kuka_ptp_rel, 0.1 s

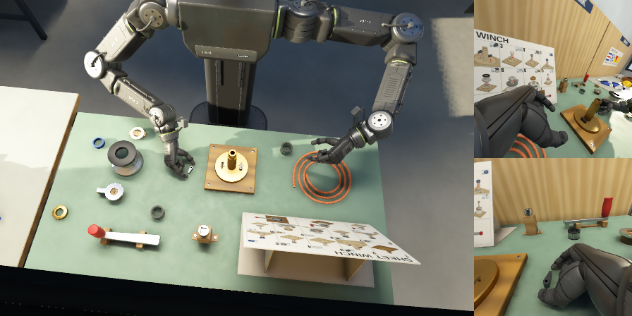R joints 10 49 -48 127 0 -47 107, 434 -95 791, 23 67 -71, 95 -32 1, 25, tips 13 14 104, 12 65 106, 5 37 63, -8 34 55, -18 33 50. L joints 102 96 -118 112 149 -44 -16, 397 292 950, -21 -79 -57, -97 26 -1, 25, tips 13 -13 105, 13 -65 106, 6 -37 62, -8 -34 55, -18 -33 50. Torso joints 672. Camera 840 64 1819, -41 0 -91, -9 100 4

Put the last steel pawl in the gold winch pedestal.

R: PTP_REL {A1 0.13, A2 -0.22, A3 -0.08, A4 -0.14, A5 0.01, A6 -0.08, A7 -0.09}
R: GRIP(14.8)
R: SET_thumb({thumb_x 0.1, thumb_y 6.0, thumb_z 0.0})
R: SET_index({index_x 0.0, index_y -5.1, index_z 1.0})
L: GRIP(25.5)
